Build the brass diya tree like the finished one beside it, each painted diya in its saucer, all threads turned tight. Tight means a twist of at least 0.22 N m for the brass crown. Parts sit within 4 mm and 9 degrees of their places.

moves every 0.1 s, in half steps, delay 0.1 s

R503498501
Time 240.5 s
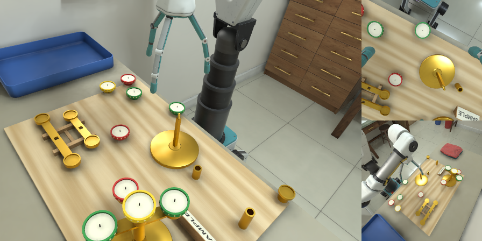C542 R503587394500600500562500422175t500404700i583548700m417548700e454548460

R503500501t500506500i495497500m505497500
R503504501t500512500i490494500m510494500
Rt500512500i490494500m510494500
Rt500511500i491495500m509495500
Rt500511500i490495500m510495500
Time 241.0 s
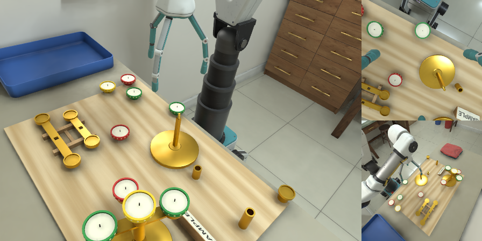C542 R503587394500600500562500422157t500415700i574542700m426542700e454549460

Rt500511500i490495500m510495500
Rt500511500i491495500m509495500
Rt500511500i491494500m509494500
Rt500511500i491494500m509494500
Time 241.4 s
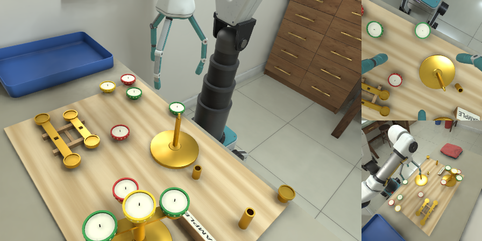C542 R503587394500600500562500422131t500429700i562536700m438536700e454549460

Rt500511500i490494500m510494500
R504498498t500511500i490494500m510494500
R506498499t500511500i490494500m510494500
Rt500511500i490494500m510494500
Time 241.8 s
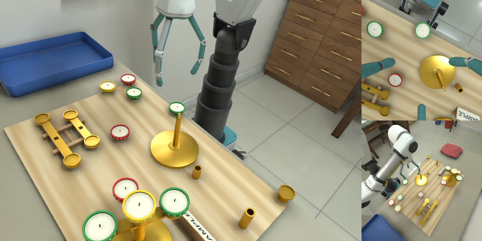C542 R503587394500600500562500422102t500443700i550529700m450529700e454549460

Rt500512500i490494500m510494500
Rt500512500i490494500m510494500
Rt500512500i489494500m511494500
Rt500512500i489494500m511494500
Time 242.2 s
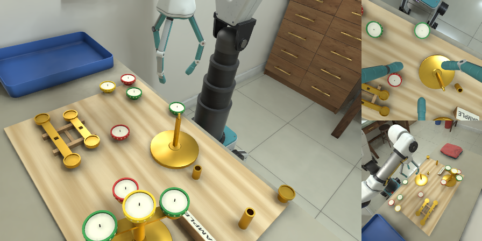C542 R503587394500600500562500422073t500458700i538522700m462522700e454549460

Rt500513500i489494500m511494500
Rt500503499i497498499m503498499
Rt500516495i481489494m519489494 B500506506
Rt500503500i497498500m503498500 B501520518
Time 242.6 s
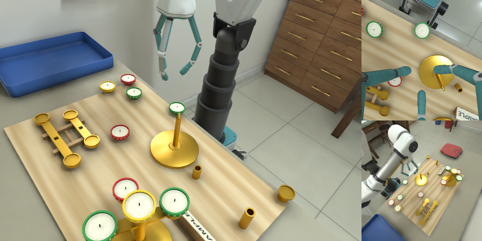C542 R503587394500600500562500422045t500473700i526515700m474515700e454549460

Ri498499501m502499501 B502536532
R513500486 B502550543
B502557550
B502558551
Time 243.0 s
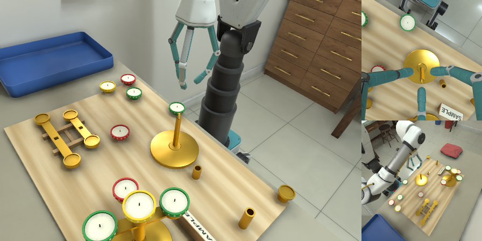C542 R518587381501600499568499427035t500476700i521512699m479512699e465548440

B502552547
B501541539
B501526527
B500510512
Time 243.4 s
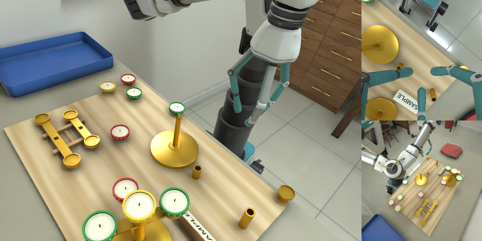C542 R550588356499600501578501437036t500476700i521512699m479512699e486548410

hold
hold
hold
hold
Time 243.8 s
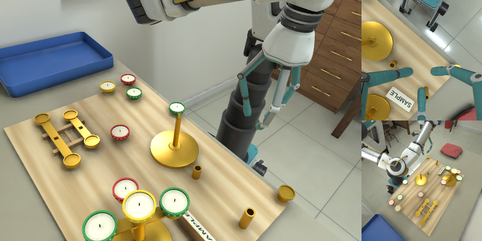C542 R551587356500600500579500438036t500476700i521512699m479512699e487549408

hold
hold
hold
hold
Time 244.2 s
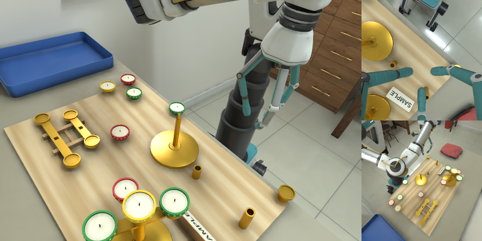C542 R552587355500600500579500439036t500476700i521512699m479512699e488548407

hold
hold
R490512499500492500500e484492509 B500500500
R476526497500484500500e468484517
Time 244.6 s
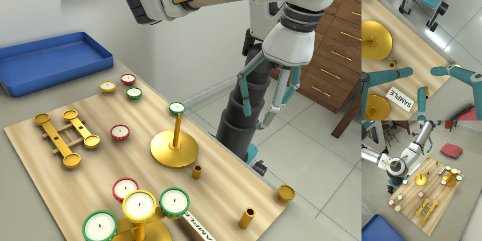C542 R552587355500600500579500438036t500476700i521512699m479512699e488548407

R461540496500472500500e455476527
R454548496500462500500e449476532
R452550497500454500500e451472531
R452552497500452500500e454474532
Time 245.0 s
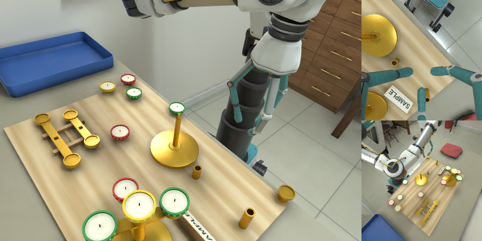C542 R547592354500600500586500448036t500476700i521512699m479512699e483546410

R452554497500450500500e460486531
R451554495500450500500
R454556496500450500500
R454556496500450500500
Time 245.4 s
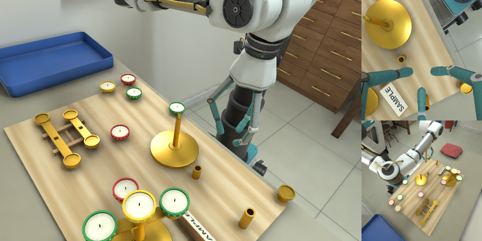C542 R539601354500600500596500473036t500476700i521512699m479512699e477543415

R454556496498450501500
R457556496498450501500
R459558495498450501500
R461558496500452500500
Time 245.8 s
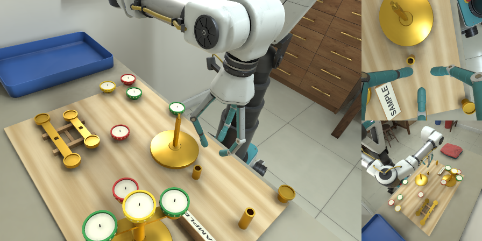C542 R532610353500600500600500499036t500476700i521512699m479512699e473546419

R469558497500458500500
R474554498500466500500
R486538499
R493522499
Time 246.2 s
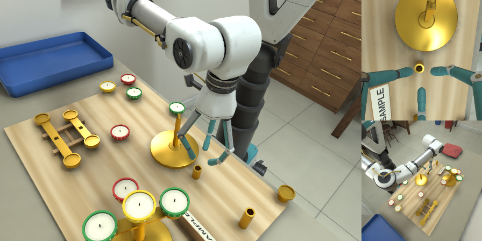C542 R526619352500600500597499523036t500476700i521512699m479512699e471549422

hold
hold
hold
hold
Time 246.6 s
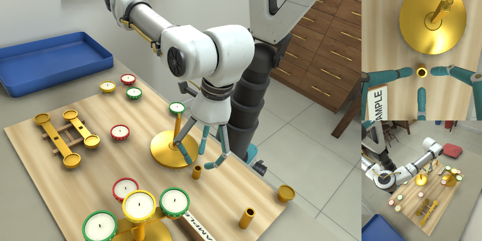C542 R525622352500600500596500527036t500476700i521512699m479512699e471550423

R504516500
R506536499
R506552499
R505556497t500503500i498499500m502499500
R504542498t500505500i496498500m504498500
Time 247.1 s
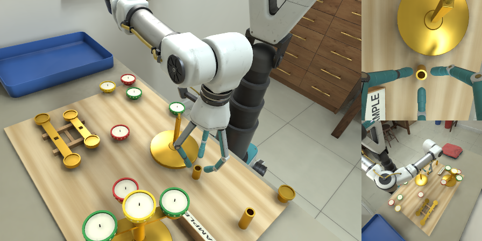C542 R525627352500600500596500527036t500476700i521512699m479512699e471552423

R504528500t500505500
R503512501t500505500i496498500m504498500
Rt500505500i496498500m504498500
Rt500505500i496498500m504498500
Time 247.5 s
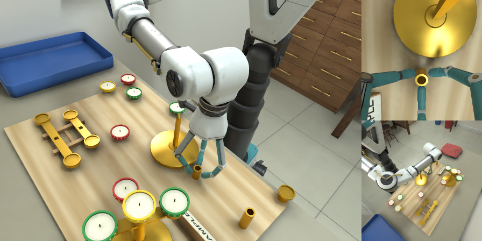C542 R525632352500600500596500527026t500482700i517510699m483510699e472555423

R503500501t500505500i496498500m504498500
Rt500501500i496498500m504498500
Rt500503499i497498499m503498499
Rt500508497i490494496m510494496
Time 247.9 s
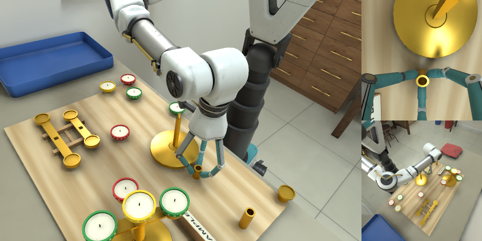C542 R525633352500600500596500527019t500486700i514509700m486509700e472555423

Rt500514494i484491493m516491493
R503494501t500514495i483490493m517490493
R501478502500496500500
R498454505500494500500
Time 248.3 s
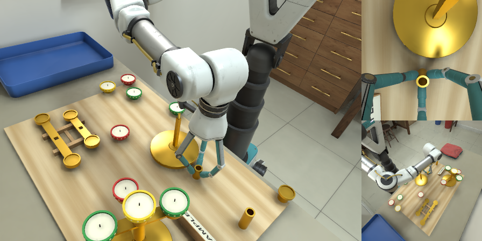C542 R525633352500600500596500527016t500487699i513508699m487508699e472555423

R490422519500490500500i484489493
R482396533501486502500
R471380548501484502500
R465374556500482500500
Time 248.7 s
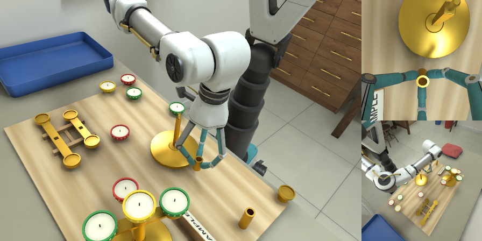C542 R524624354500600500595500532016t500487699i513508699m487508699e470551425

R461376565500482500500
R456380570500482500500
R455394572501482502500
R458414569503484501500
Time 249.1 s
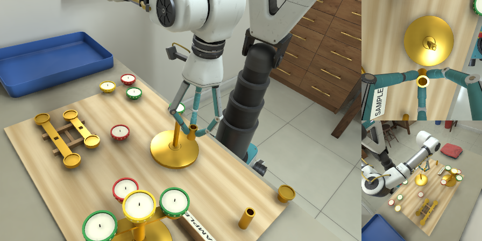C542 R518605363500600499591500541016t500487699i513508699m487508699e462541432

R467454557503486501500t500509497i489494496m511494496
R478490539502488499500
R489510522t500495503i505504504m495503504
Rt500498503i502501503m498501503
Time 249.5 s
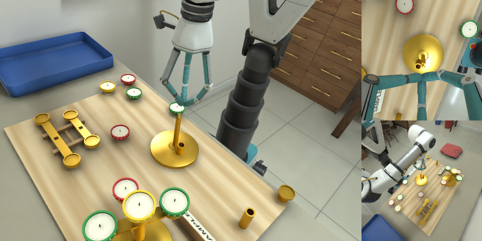C542 R512595373500600499588500548000t500495696i505503696m496503696e456537440

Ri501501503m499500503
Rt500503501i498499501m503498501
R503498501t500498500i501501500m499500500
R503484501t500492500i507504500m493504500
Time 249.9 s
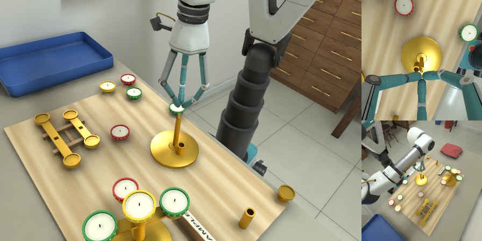C542 R511596374501600500587500550002t500493700i507504700m494504700e455537442

R504468500t500486500i511507500m488507500
R504456500t500485500i513507500m487508500
R504454500m491505500e497466499
R503464501501500502500e497468499
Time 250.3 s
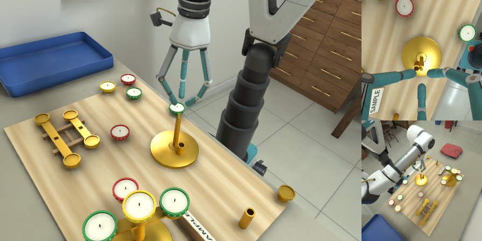C542 R511593374501600500587500549027t500480700i517510700m483510700e455536441

hold
hold
hold
hold
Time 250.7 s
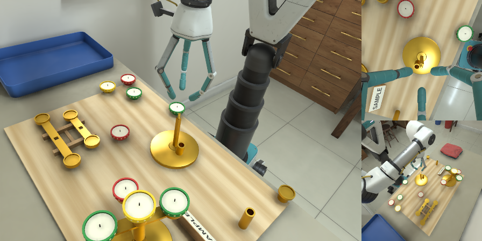C542 R511589374500600500587500549036t500475699i521512699m479512700e455532441

R505482497501508502500
R509472491502516504500e507470487
R516482480505528504500e513460474
R521508468507538505500e523470460
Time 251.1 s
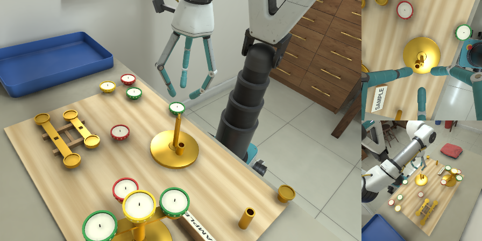C542 R511587373499600501589500545036t500475699i521512699m479512700e456530440

R524548464508544507500
R523580462509546509500
R519606472508548510500
R514620481508546510500
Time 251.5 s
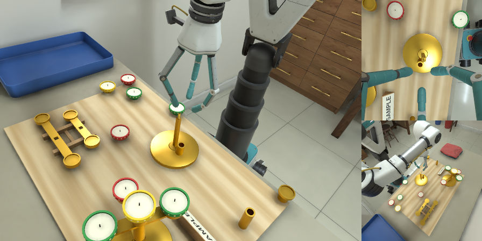C542 R514594368496600506597502524036t500475699i521512699m479512700e460528433

R510624490506540511500
R506618494505532509500
R505598497501522506500
R503574501
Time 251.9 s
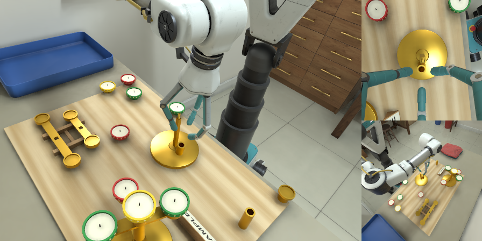C542 R515615366493599511600507502036t500475699i521512699m479512700e465539427

R503546501
hold
hold
hold
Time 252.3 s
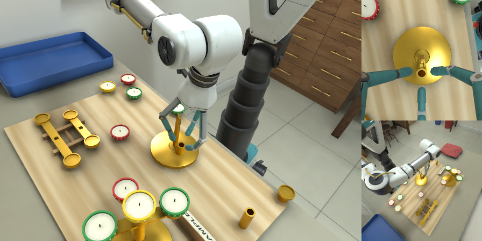C542 R515621366493599511600507499036t500475699i521512699m479512700e465541428

hold
hold
R503512501
R502526504
R500540504
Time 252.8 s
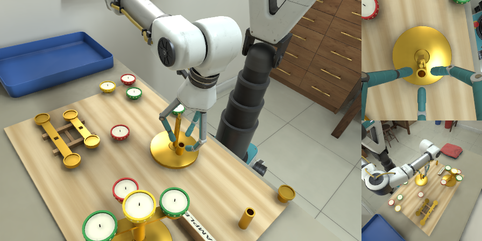C542 R515622366493599511600507499036t500475699i521512699m479512700e465543428

R498540505t500503500i498499500m503498500
R500532504t500505500i496498500m505497500
R502520504t500505500i496498500
R503510501t500505500i496498500m505497500
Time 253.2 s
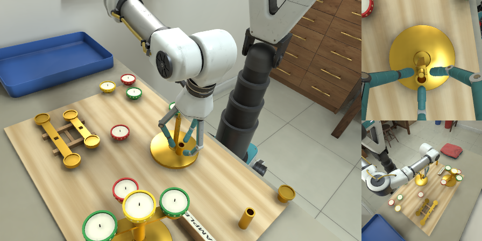C542 R515628367493599511600507500028t500480699i518510699m483510700e465545429

Rt500505500i496498500m505497500
Rt500505500i496498500m505497500
Rt500505500i496498500m505497500
Rt500501500i498499500m503498499
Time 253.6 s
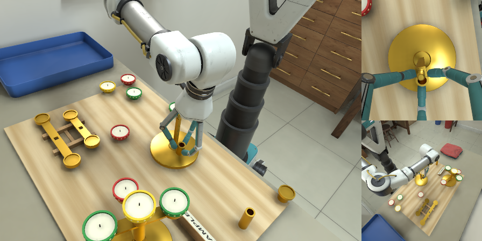C542 R514629367493599511600507500020t500484700i515509700m487508700e465546429

Rt500506498i492495497m509495496
Rt500511496i485491494m515491493
Rt500514494i482489492m518490492
R503496501t500513495
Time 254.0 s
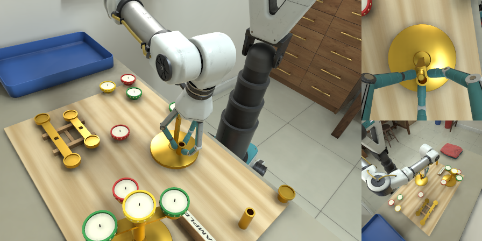C542 R514629367493599511600507500017t500486699i515508699m489506699e465546429

R503478501
R503454501
R503424501
R503400501500498500500
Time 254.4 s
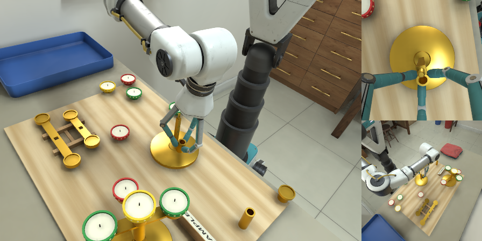C542 R514625367493599511600507500016t500486698i514509699m489506699e465545429

R501384502500492500500
R501376502501482497500
R501374502499470494500
R500374504498460492500m516492494
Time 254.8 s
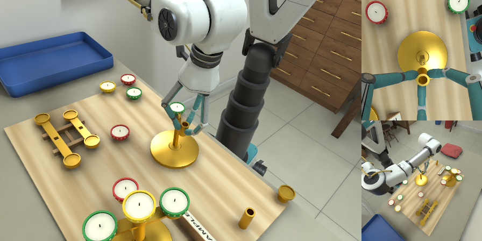C542 R514606367493599510600506507016t500486698i514509699m489506699e463534429

R499376507495454491500
R498382513495450491500
R494410519493450492500
R489444526493448492500
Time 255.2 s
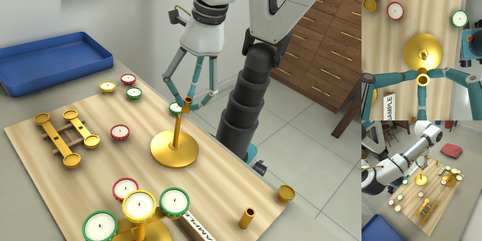C542 R514588368496600506595502532016t500486698i514509699m489507699e460526432

R487498530493448492500
R485542531494450494500
R489566526495456496500
R494566517495464496500
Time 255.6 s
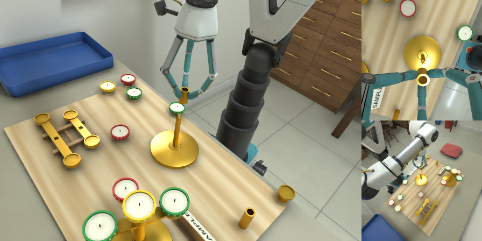C542 R512589372499600502584500554016t500486698i514509699m489507699e457527437

R497544511
R500524504
hold
hold
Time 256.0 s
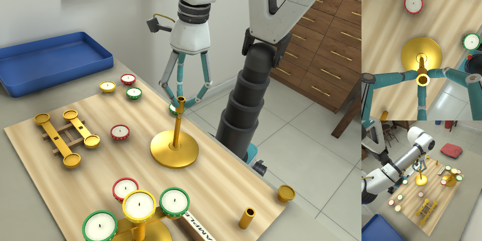C542 R511596374500600500577500564016t500486698i514509699m489507699e455532442

R504498500
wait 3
R504504498501500502500
R504512495504500503500
R504520495505500502500t501511497i482488492m517493494
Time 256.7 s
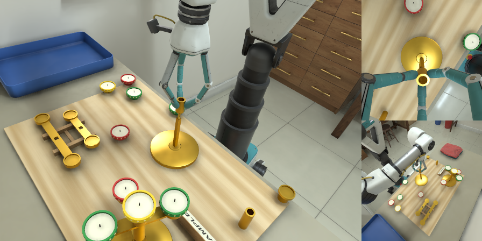C542 R511597374500600500577500564016t500486698i514509699m489507699e455532442

R503524496505500502500
R502524499
R503522501
R504520500
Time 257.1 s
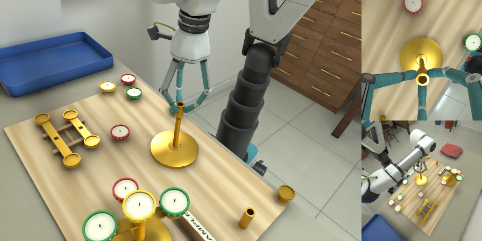C542 R511600373499600503577499564016t500486699i515508699m490507699e456534440

R504516500t501512496m515493494
hold
R503504501
hold
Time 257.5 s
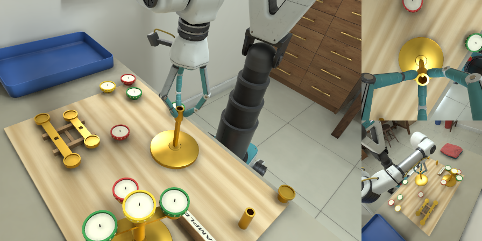C542 R511603373499600503577499564016t500486699i515508699m490507699e456535440

hold
hold
R503518501
R503542501t501512496i481490492m514492494
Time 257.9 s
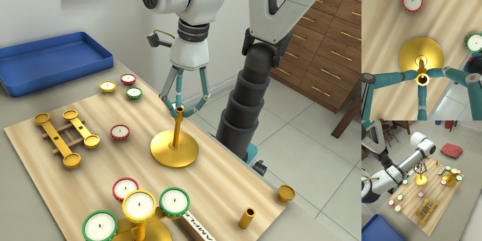C542 R511604373499600503577499564016t500486699i515508699m490507699e456536440

R503570501e502530504
R503588501
R502596499
R503594501
